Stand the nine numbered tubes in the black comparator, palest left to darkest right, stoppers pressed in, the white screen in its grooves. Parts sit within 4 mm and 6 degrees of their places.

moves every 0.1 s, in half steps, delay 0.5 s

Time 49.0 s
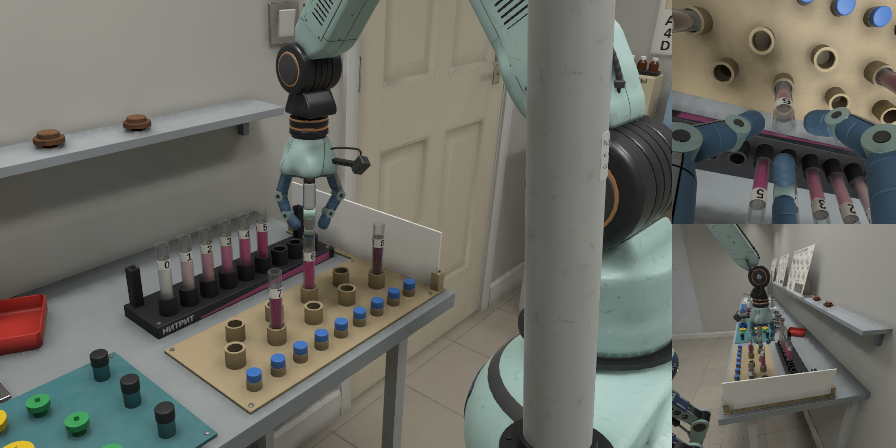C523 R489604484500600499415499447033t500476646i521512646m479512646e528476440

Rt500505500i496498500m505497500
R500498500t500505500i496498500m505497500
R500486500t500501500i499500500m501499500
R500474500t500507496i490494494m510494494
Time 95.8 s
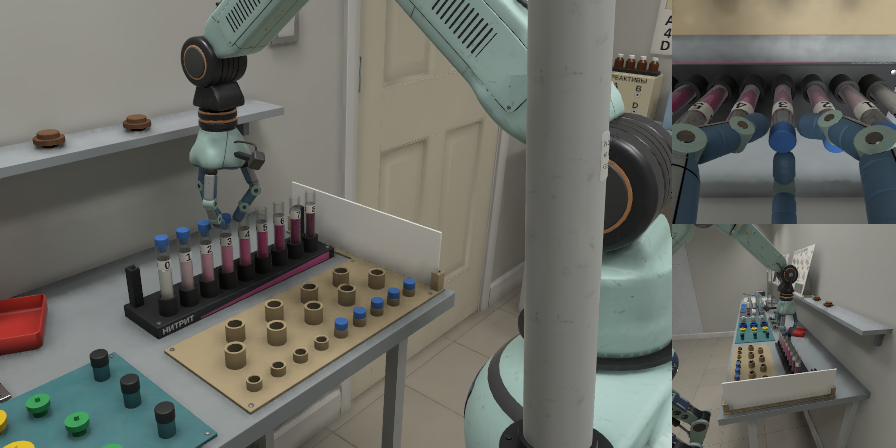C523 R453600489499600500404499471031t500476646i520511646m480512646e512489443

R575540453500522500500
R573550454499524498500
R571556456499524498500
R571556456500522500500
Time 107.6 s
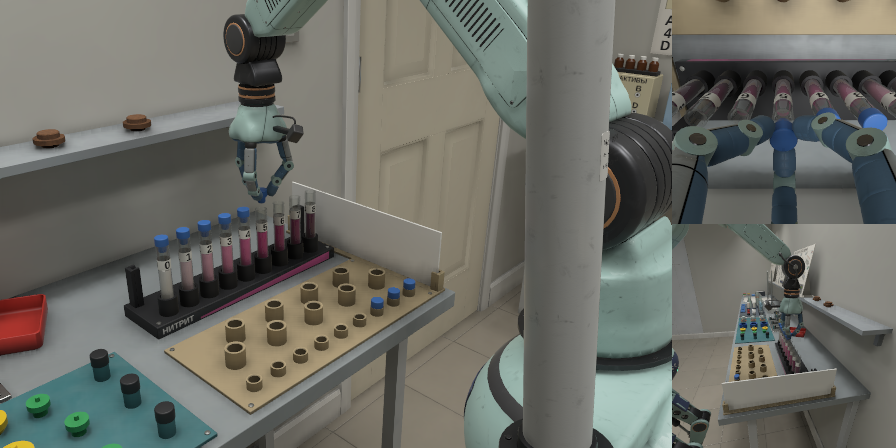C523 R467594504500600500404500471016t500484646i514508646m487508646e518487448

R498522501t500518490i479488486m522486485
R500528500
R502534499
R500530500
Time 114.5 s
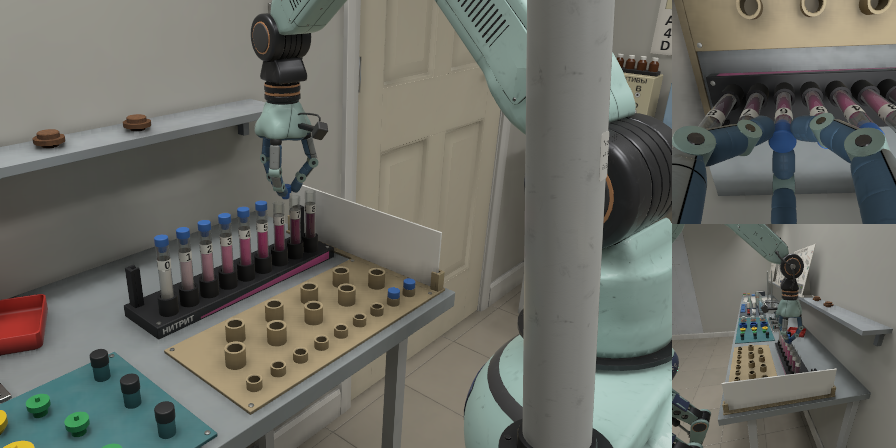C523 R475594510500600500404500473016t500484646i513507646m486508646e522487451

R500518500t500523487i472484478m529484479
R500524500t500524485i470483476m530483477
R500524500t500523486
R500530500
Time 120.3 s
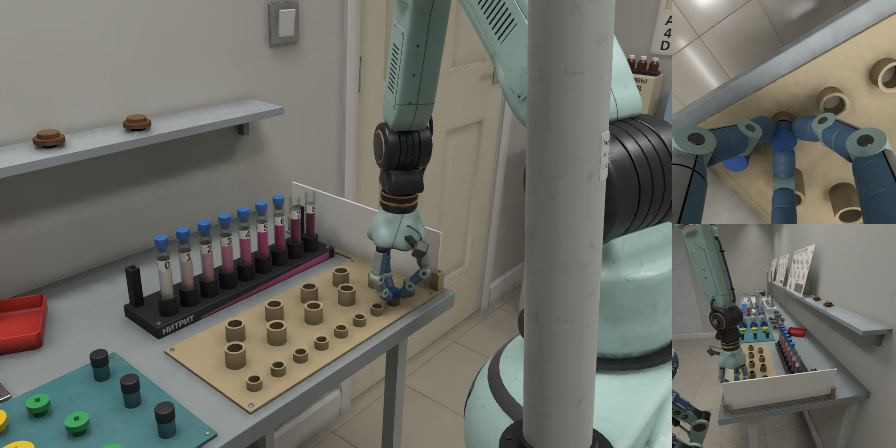C523 R524630482499600500403499523016t500484646i513508646m486508646e534484455

R434442566500476500500
R430438559500474500500
R427436552500474500500
R422438549500474500500
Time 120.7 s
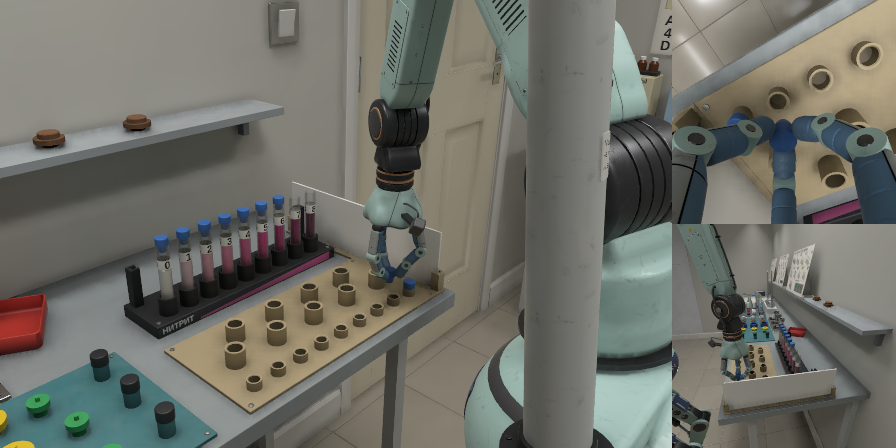C523 R520619487499600500401499517016t500484646i513508646m486508646e536478449

R420444550500474502500
R420460557500476502500
R424476560502476500500
R441492549502482500500
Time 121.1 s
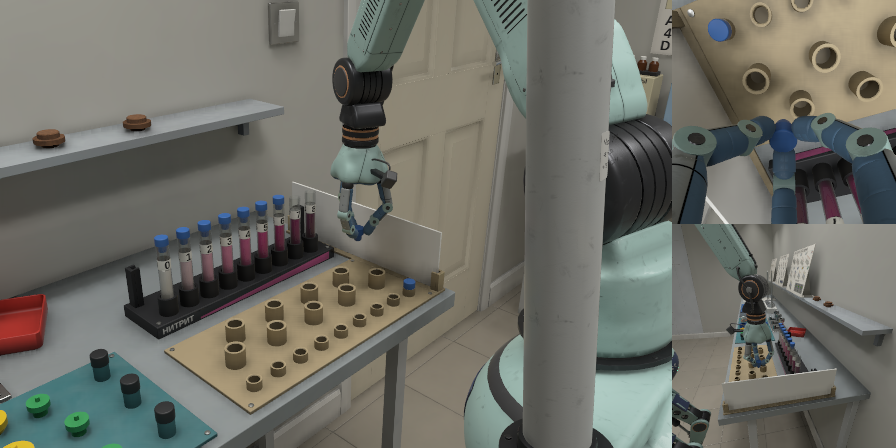C523 R505605501500600500400500498016t500484646i513508646m486508646e533479448

R461498534501488502500
R482502516
hold
R500500500500500500500
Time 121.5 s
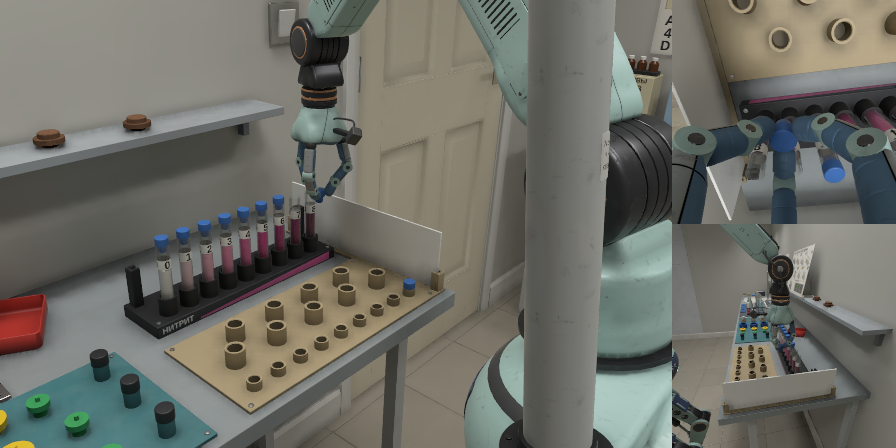C523 R488595513500600500402500479016t500484646i513508646m486508646e527485452

hold
hold
R502510500t500511495i486492492m514492492
R502520500t500519490i477486484m523486484
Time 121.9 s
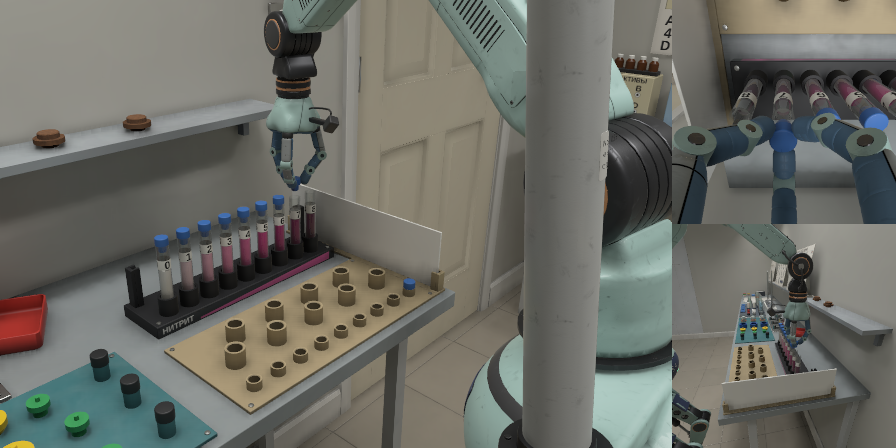C523 R480594519499600500404499471016t500484646i513508646m486508646e524489455

R500524500t500524486i471483477m529483478
R500524500t500524485m529483477
R500528500i471483477
R500534500
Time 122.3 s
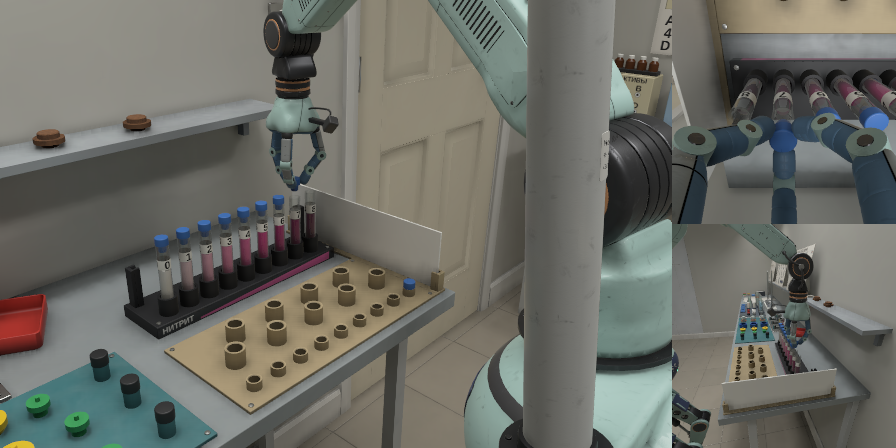C523 R480594519499600500404499471016t500484646i513508646m486508646e524489455

R500530500t500523486
R502532499
R500522500
R500506500
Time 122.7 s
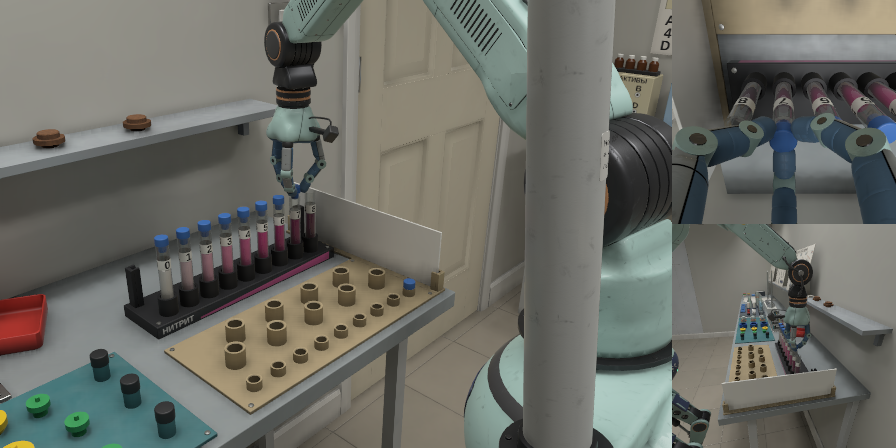C523 R481600519499600500404499471014t500485645i513507645m487508645e523492457

R500494500
R500486498
R500486500
hold
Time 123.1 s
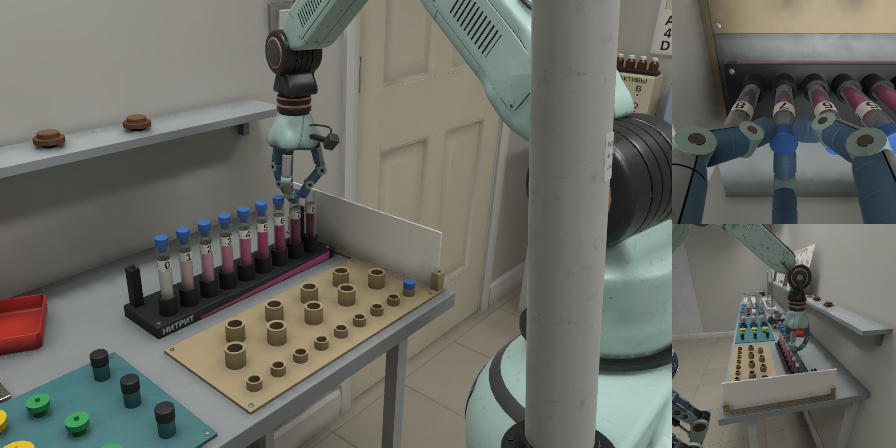C523 R481601519499600501404499471014t500486645i513507645m487508644e523492457

hold
hold
R500506500t500512494i484491491m516491491
R500512498t500499500i499500500m501500500
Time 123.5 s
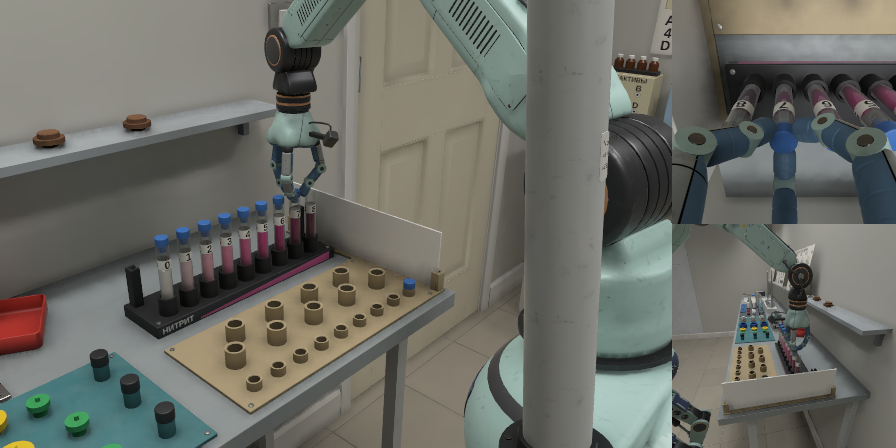C523 R481599519499600500404499471014t500485645i513507645m487508645e523491456

Rt500498500i502501500m498501500
R500502500t500497500i503502500m497502500
Rt500494500i506503500m495503500
R500494500t500493500i506504500m494503500
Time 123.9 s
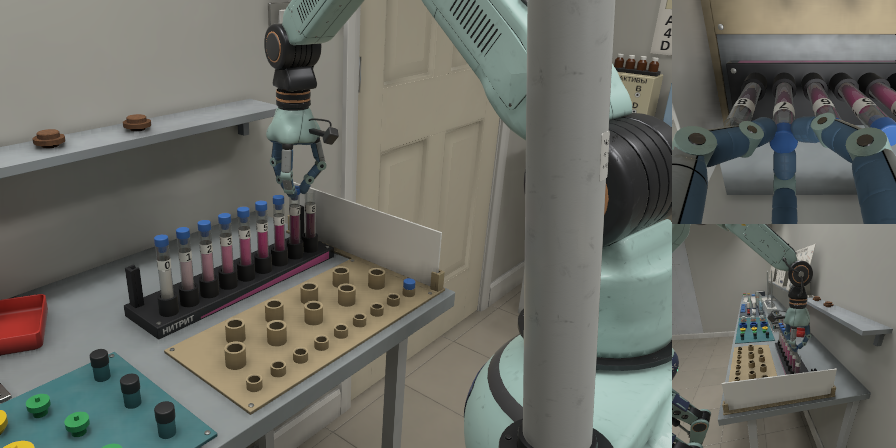C523 R481600519499600500404499471014t500485645i513507645m487508645e523491457

R500480500t500495501m495502501
R505468497i503502501
R529476484500508500500
R555494470500514500500
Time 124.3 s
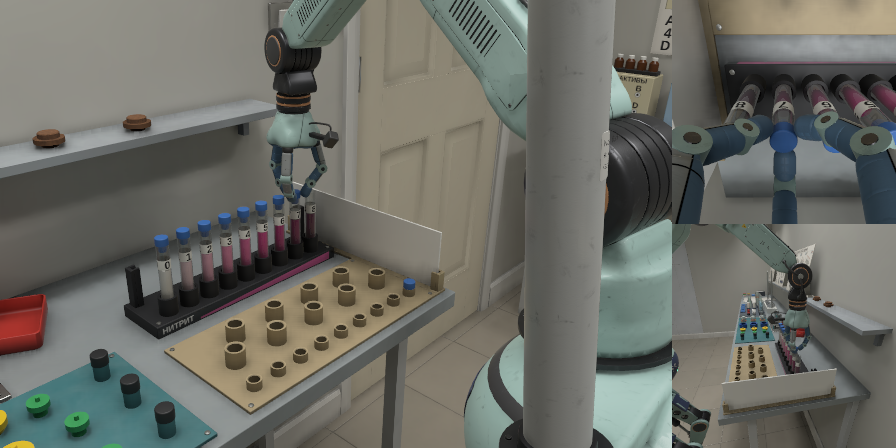C523 R481601519499600500404499471023t500480645i517509646m484510645e523492457

R574512460500520500500
R583526454500522500500
R581540456498524500500
R576550459499522498500
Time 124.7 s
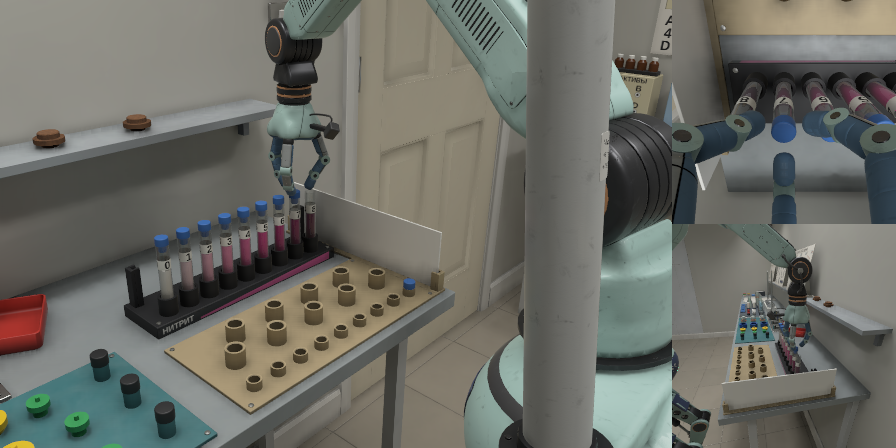C523 R483596517499600500404499473034t500475646i522513647m479512646e525488454

R574556458499522498500
R572556458500522500500
R574556458500524500500
R574556460500524500500
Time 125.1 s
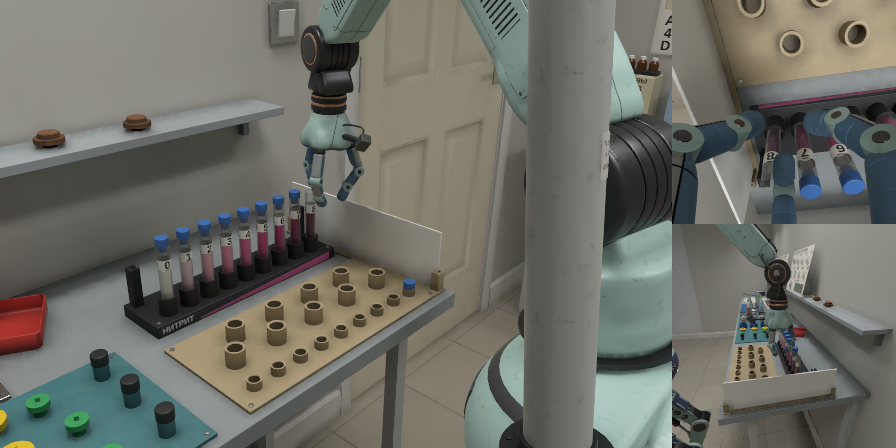C523 R500601508499600500401499489034t500475646i522513647m479512646e532480450

R571554462500522498500
R567550463499520498500
R550538471498514500500
R531524483500510500500
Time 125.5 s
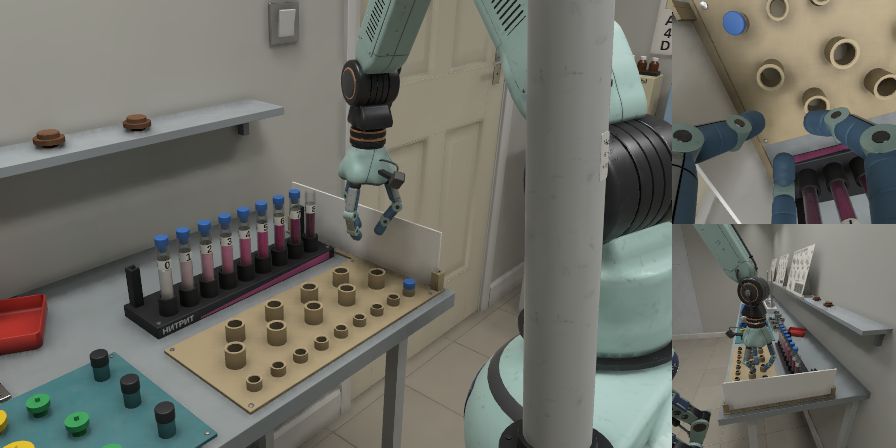C523 R516613499499600500400499507034t500475646i522513647m479512646e536479451

R514512493
hold
hold
hold
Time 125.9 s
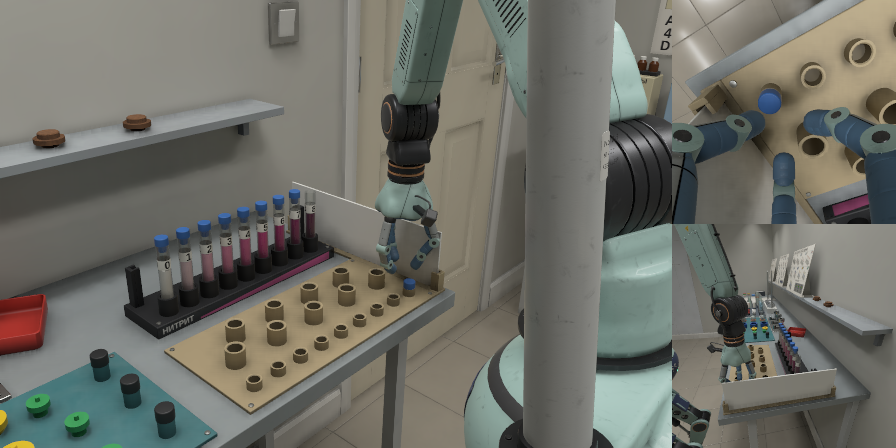C523 R530624491499600500402499521034t500475646i522513647m479512646e539482456

R500514500t500505500i495497500m504498500
R498528500
R498526501t500505500i495497500m504498500
R500518500t500505500i495497500m504498500
Rt500505500i495497500m504498500
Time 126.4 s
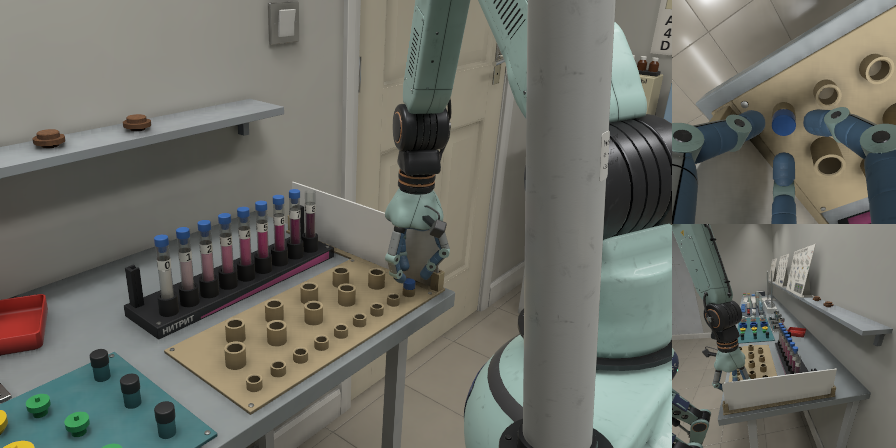C523 R532625490500600500403500523034t500475646i522513647m479512646e540482456

Rt500505500i495497500m504497500
R500500500t500499500i499499499m504497500
Rt500503498i495497497m504497498
R500496500t500507496i490494494m509495495
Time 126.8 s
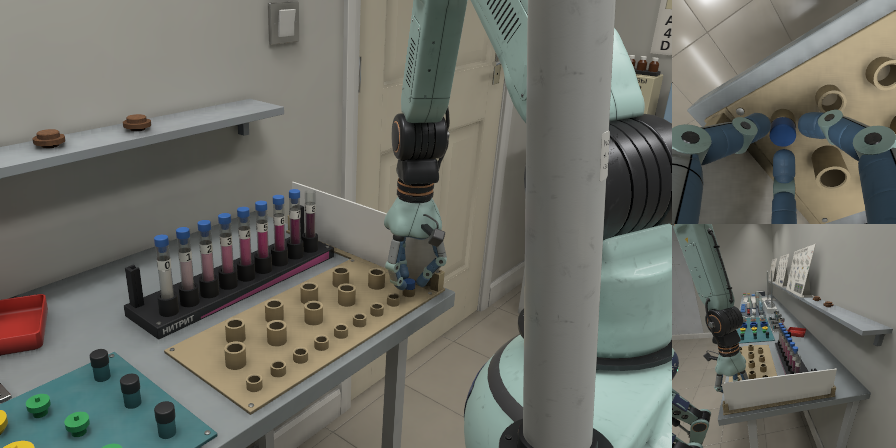C523 R532630490500600500403500523024t500481646i517510647m483510646e538486460

R500484500m508496495
R495466505500498500500i491495496
R487450511500496500500
R468444529500488500500
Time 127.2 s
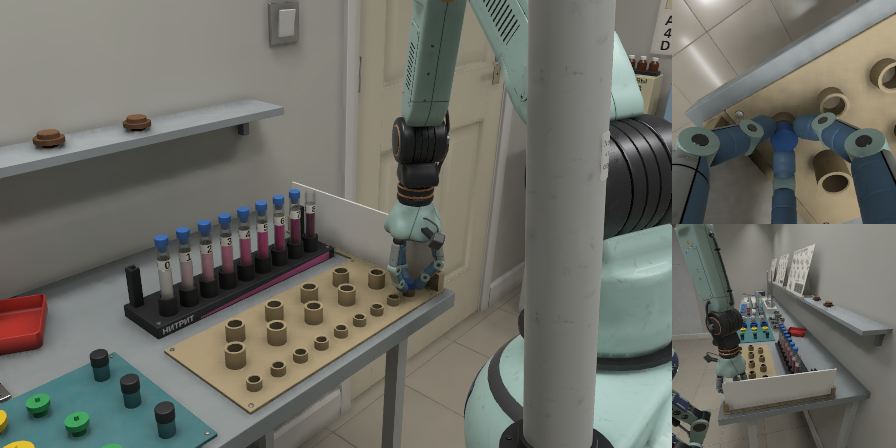C523 R532631490500600500403500523018t500483647i515508647m485508647e538486460

R447442547500480500500
R436442559500476500500
R431440561500476500500
R428438557500476500500
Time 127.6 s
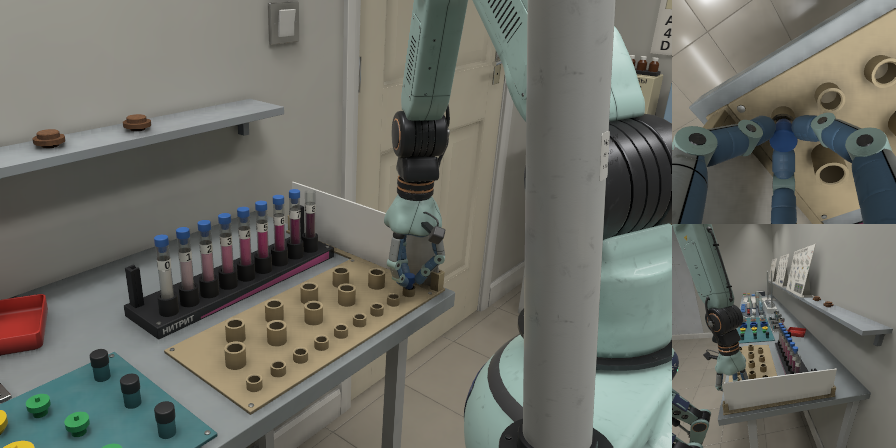C523 R531625491500600500402500522016t500484646i514508646m486508646e539482456

R426438552500474500500
R424438551500474500500t500508497i490494495m510495495
R423444553500476502500t500509496i488493493m511494494
R422458559500474502500t500508497i490494495m510495495
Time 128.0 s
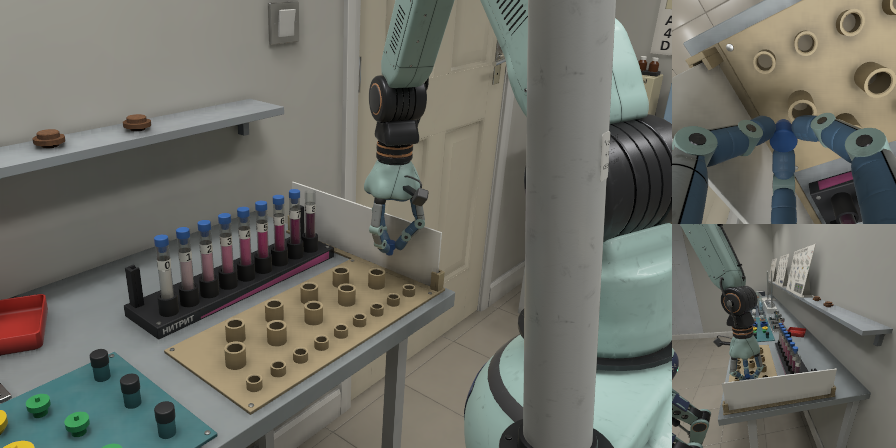C523 R519612502500600500400500507016t500484646i514508647m486508646e537480452

R423474561502476500500t500509496i488493493m511494494
R441490549502482500500
R463500532501488502500
R484502517t500508497i490494495m509495495
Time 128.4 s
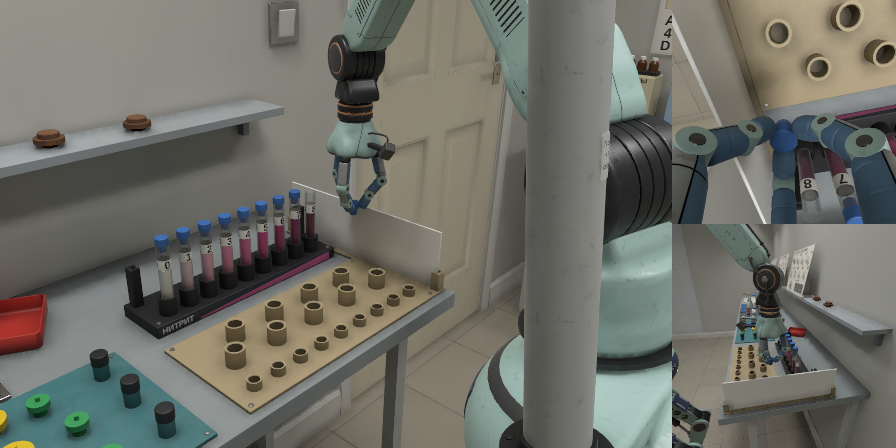C523 R503599513500600500401500488016t500484646i513508647m486508646e533482453

hold
hold
hold
R500510500t500513493i484490490m516491491
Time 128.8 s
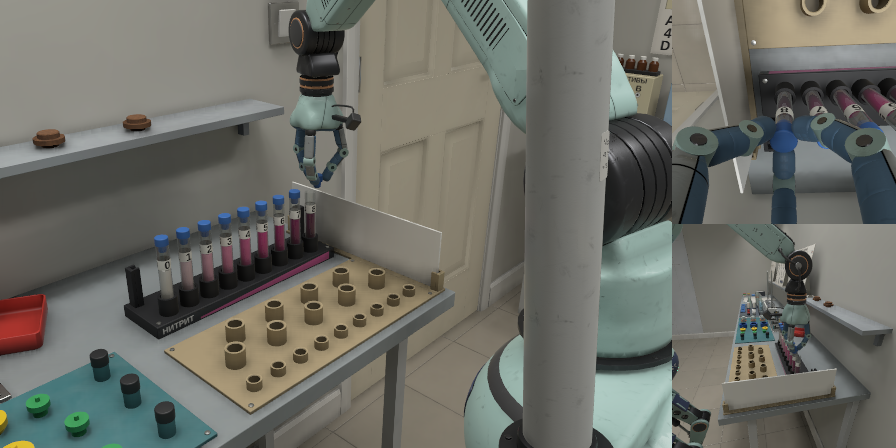C523 R489594525500600500404500473016t500484646i513508646m486508646e527490458

R500520500t500518490i478487485m522488486
R500524500i478486485m522487486
R500524500
R500528500
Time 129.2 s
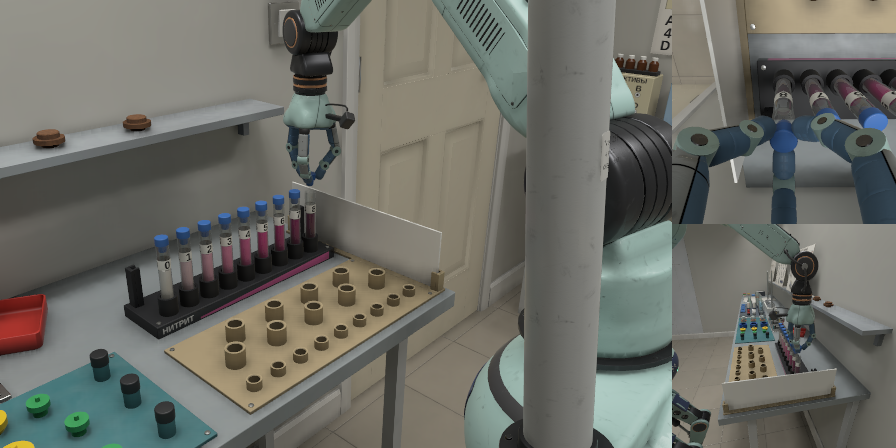C523 R487594526499600500404499471016t500485646i513508646m486508646e527491459

R502534500i478487485
R502532500
R500534500t500519489i474485482m525486483
R500520500t500521487i472484479m527484480
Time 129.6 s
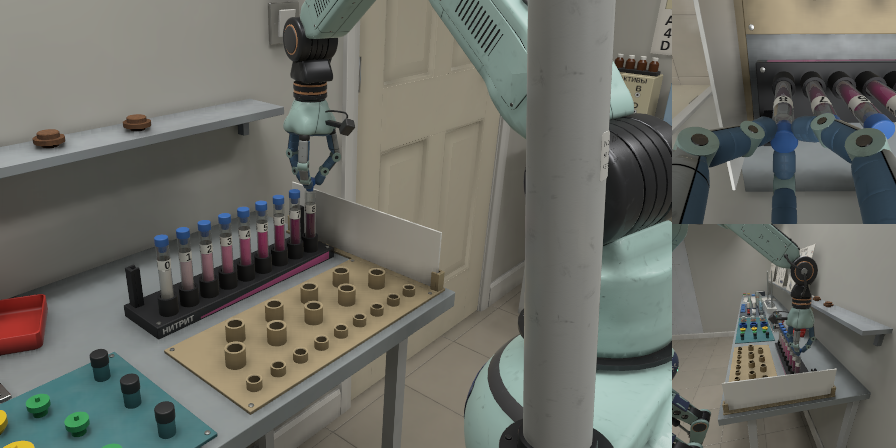C523 R487598526499600500404499472015t500485646i513507646m486508646e526492460

R500506498t500524486i470482477m530483478
R500496500
R500486500
R500486500t500522487i472484479m527484480
